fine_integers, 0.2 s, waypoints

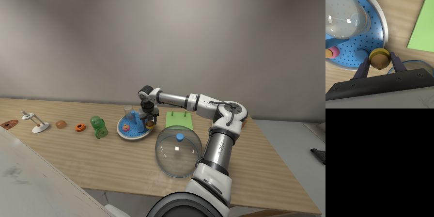R 617 309 76, 0 1 -100, 69 -72 0, 57. Base. Head 26 41. Camera 246 37 593, 68 33 -65, 44 -90 0
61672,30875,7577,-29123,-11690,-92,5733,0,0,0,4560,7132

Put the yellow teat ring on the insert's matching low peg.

59768,33169,7777,-28051,-14059,-87,5313,2,2,0,4557,7132
